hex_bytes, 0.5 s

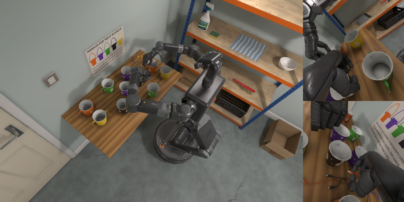R 32 1196 1108, -8 100 -5, -93 -9 -37, 0, tips 18 36 106, 19 54 108, 7 45 63, -10 42 56, -22 42 51. L 36 1181 925, 4 100 -3, -60 0 -80, 11, tips 17 -29 106, 17 -66 108, 6 -43 74, -10 -40 66, -21 -40 59. Base. Camera 2143, 6 85 52, 100 -7 0

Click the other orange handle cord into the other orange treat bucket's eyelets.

7278AC6BA6A0731BB1FF4800800800800800800800800800800800800800800800800800800800800800E34800800800800800800800800800800800800800800800800800800
